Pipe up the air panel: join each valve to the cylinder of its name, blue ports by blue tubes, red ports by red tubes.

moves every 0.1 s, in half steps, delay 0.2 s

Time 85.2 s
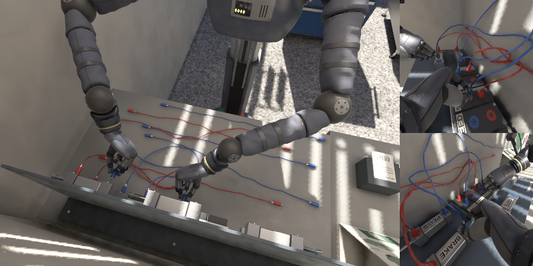C561 R433663307457561434589543482002t515536624i515560626m507545563r490543556l478542551e407601412 L485684293479567429596500471002t513466625i516443627m506455563r489457556l478458551e591632344

hold
hold
R500500500
R499500496t502512496i502488496m500499501r500500501l501499501 L497496497498496501500t503483495i502515495
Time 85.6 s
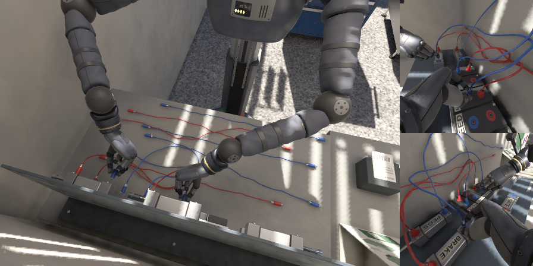C561 R433663307457561434589543482002t515536624i515560626m507545563r490543556l478542551e407601412 L485684293479567429596500471002t512466625i516443627m506455564r490457557l478458551e591632344

R500500492503496501500t502514495i503485494 L493492492496492501500t504481494i503517494
R498500488t502515495m499500500r500500499 L493492490496490501500t504481493m500500499r500500499
R498500488502498499500m500501499r500500499l500501499 L496496489i502518493
R498500488 L499500490l500500499
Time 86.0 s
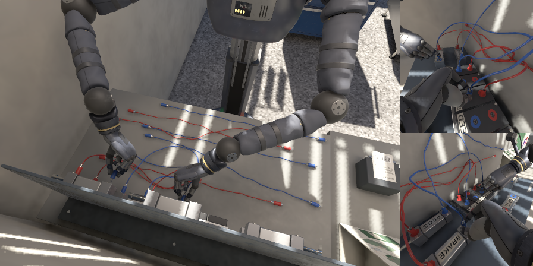C561 R433664305458562434589543484001t515536624i516559625m506545564r490543557l479541552e408601411 L484683292482566427597500476001t512465625i518443627m506455564r490457557l478458551e589634346

R496500489500498500500 L500500487500502500500
R497500490 L501500489
R498500492498502501500t502519494i502483494 L501500489498502501500t505479493i503519493
R497502490t502522492i503480492 L501502489t506476492i504522491
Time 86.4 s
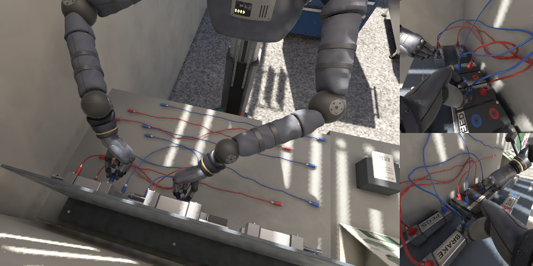C561 R432664303459562434589543485002t516536624i517559625m507545563r490543556l478542551e408602409 L484683290481566427597500475001t512466625i516444626m506455563r490457556l478458551e588633345

R498502488498504501500t503524490i504477490 L502502487500502500500t506473490i505525489
R498502486496504501500t503526489i504473488 L503502484t506471488i506528487
R495502485t503529487i505471486 L502504480500502500500t506468486i506531485
R493502483t503530486i506470485 L502504479500502500500t506466484i507533482
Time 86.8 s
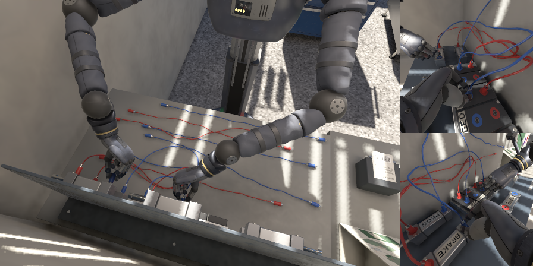C561 R432664303457561434588543482000t516537624i516559625m507545563r490543556l478542551e409602408 L484683290480565427597500474001t513465625i516444627m506455563r490457556l478458551e588632344

R493502479 L502504474500502500500
R493502479498500501500i505469485 L502506474
Li506533483
R492502482
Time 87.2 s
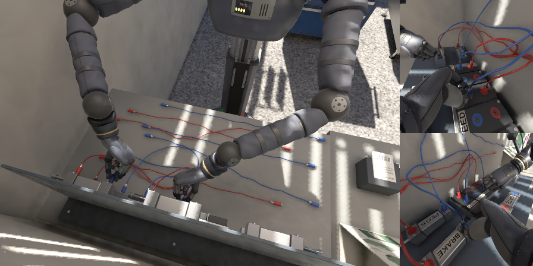C561 R432664302457561434588543482000t517538624i516559625m507545563r490543556l478542551e409602408 L484683289478566428596501472000t513465625i516444626m506455563r490457556l478458551e588629343

hold
hold
hold
hold
R496502493t500515494i502484494 L501502491500500500500t502482494i502518493
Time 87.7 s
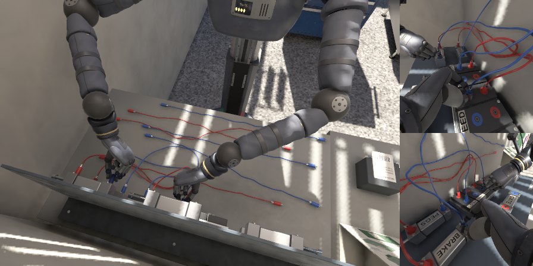C561 R432663302457561433588543482000t517538624i516559625m507545563r490543556l478542551e409602408 L484683289478566428596501472000t513464624i517443627m506455563r490457556l478458551e588629343

R499500503t499500500i500499500 L501500502t500501500i500501500
R499502503t500498500i500501500 L501500502t501502500i501499500
R501500502t501498500i500503500 Lt501502500i501497500
Rt501497500i500503500 Lt501503500i500497500
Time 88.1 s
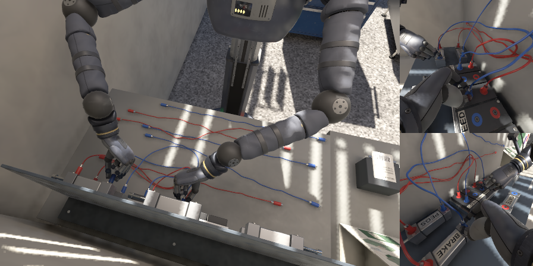C561 R432664302457561433588543482003t516535625i516561626m507545563r490543556l478542551e408602409 L484683289478566428596501472003t512467625i516442627m506455563r490457556l478458551e589630343

R501500502t500494500i500505500m500500502r500499502l500499501 L501500502t501506500i499492499m500500502r500501502l500501501
R502504508500502500500t499495500i499503500m500498507r500497503l501497503 L501504510500498500500t502504500m500503504r500503503l501502505
R504506513498504501500i499501500m500498507r500498506l500499504 L502508518498496501500i499496499m500501507r500502506l501501504
R508508518496504501500t498499500m500498505r500499504l500500504 L503508522498496501500m500500504r500501504l501502504
